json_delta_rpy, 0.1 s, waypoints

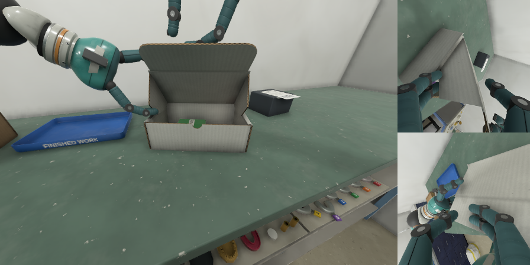R 479 27 1091, 9 64 -77, -10 -76 -64, 19, tips 0 -19 146, 12 17 147, -12 17 146. L 520 101 989, 40 -76 -52, 47 -32 83, 79, tips 0 49 146, 12 -47 146, -12 -48 147. Base. Head 0 30. Camera 198 0 1061, 87 0 -50, 0 -100 0

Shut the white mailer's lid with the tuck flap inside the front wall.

{"right": {"position": {"x": -13.7, "y": 0.1, "z": -16.6}, "rotation": {"roll": 0.1, "pitch": 0.2, "yaw": 0.8}, "grip": 0.16, "thumb": {"thumb_x": 0.0, "thumb_y": -0.1, "thumb_z": 0.0}, "index": {"index_x": 0.0, "index_y": 0.4, "index_z": -0.2}, "middle": {"middle_x": 0.0, "middle_y": 1.1, "middle_z": 0.2}}, "left": {"position": {"x": -1.3, "y": 1.0, "z": -4.4}, "rotation": {"roll": 0.0, "pitch": 0.7, "yaw": 0.2}, "grip": 0.68, "thumb": {"thumb_x": 0.0, "thumb_y": -0.3, "thumb_z": -0.2}, "index": {"index_x": 0.0, "index_y": -13.5, "index_z": -1.4}, "middle": {"middle_x": 0.0, "middle_y": 0.5, "middle_z": 0.0}}, "base": {"forward": 0.0, "left": 0.5, "turn_left": 0.0}, "head": {"pan": 0.3, "tilt": -0.1}}
